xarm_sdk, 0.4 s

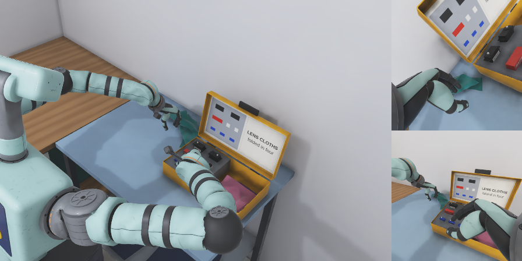R 470 -163 997, -1 66 -75, 100 0 -2, 23, tips 13 26 104, 18 53 105, 3 70 105. L 662 58 895, -2 -6 -100, -97 24 1, 29, tips 12 -19 104, 18 -60 105, 3 -60 105. Base. Camera -220 -754 1910, 60 47 -65, 65 -76 6
right.set_servo_cartesian([469.6, -162.7, 996.8, -178.4, -41.3, 88.7])
right.set_gripper_position(242)
right.move_thumb(13.0, 25.9, 104.2)
right.move_index(17.8, 52.8, 104.8)
right.move_middle(3.3, 70.1, 104.9)
left.set_servo_cartesian([662.0, 57.9, 894.6, 179.4, -3.4, -103.7])
left.set_gripper_position(302)
left.move_thumb(12.4, -18.7, 104.3)
left.move_index(17.8, -59.8, 105.1)
left.move_middle(3.1, -60.1, 105.4)
base.move(0.0, 0.0, 0.0)

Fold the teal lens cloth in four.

right.set_servo_cartesian([460.6, -155.8, 1001.5, -179.7, -44.9, 89.8])
right.set_gripper_position(241)
right.move_thumb(12.8, 25.4, 104.1)
right.move_index(17.9, 52.7, 104.8)
right.move_middle(3.3, 69.3, 104.9)
left.set_servo_cartesian([675.8, 40.6, 887.7, 179.9, -3.4, -101.7])
left.set_gripper_position(304)
left.move_thumb(12.5, -18.9, 104.3)
left.move_index(17.7, -59.8, 105.1)
base.move(0.0, 0.1, 0.0)
